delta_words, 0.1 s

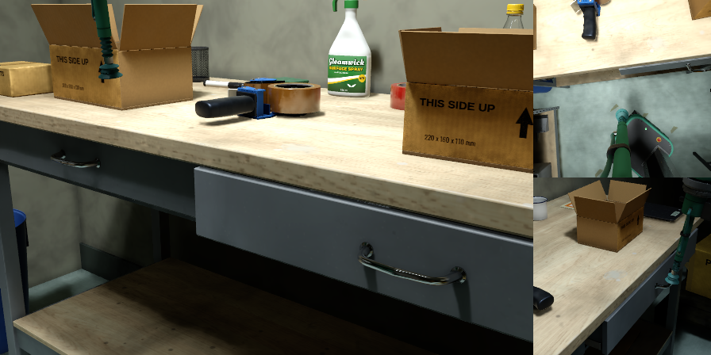R -214 92 847, 3 99 15, 80 6 -59, 40. Camera 1095, 0 27 96, 100 0 0

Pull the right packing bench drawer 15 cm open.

R right 19 down 17 near 9 tipaway 3 ccw 4 tipright 7
